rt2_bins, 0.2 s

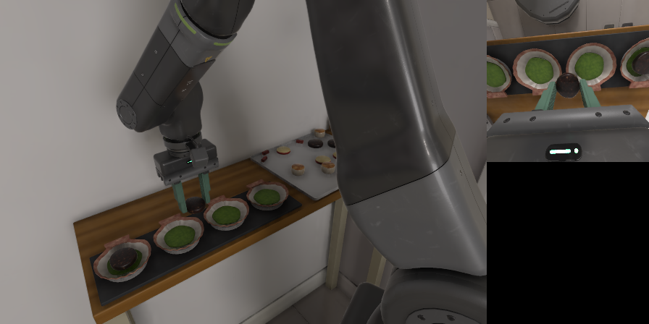R 499 -56 75, -1 -1 -100, 34 94 -1, 42. Base. Camera 104 265 443, 54 -68 -49, -80 -60 -6

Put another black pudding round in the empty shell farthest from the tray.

0 129 154 125 128 128 128 160 128 128 128
